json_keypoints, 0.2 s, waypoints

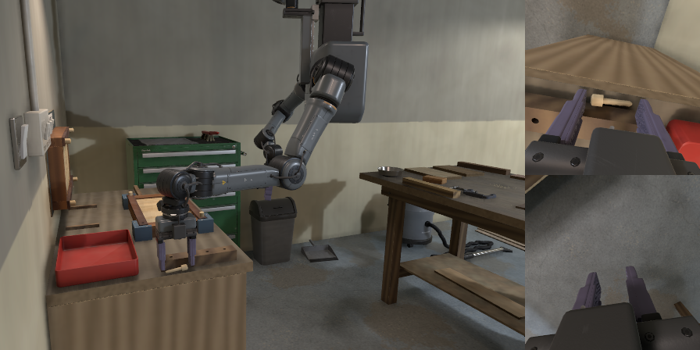R 227 -262 -1, 10 -3 -100, 4 -100 3, 35. L 480 552 30, 0 0 -100, 91 41 0, 66. Base. Camera 272 1517 458, -1 -98 -20, -100 1 2
{"right": {"points": [215.9, -259.0, 118.1, 226.3, -235.0, -2.1, 228.3, -289.9, -0.4]}, "left": {"points": [480.4, 552.6, 150.4, 519.4, 569.4, 30.3, 441.3, 534.6, 30.5]}, "base": [0.0, 0.0, 0.000]}

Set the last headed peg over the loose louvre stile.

{"right": {"points": [216.0, -258.8, 118.3, 226.4, -234.8, -2.0, 228.4, -289.7, -0.2]}, "left": {"points": [480.1, 552.4, 134.4, 519.4, 569.3, 14.4, 441.2, 534.6, 14.4]}, "base": [0.0, 0.3, 0.000]}
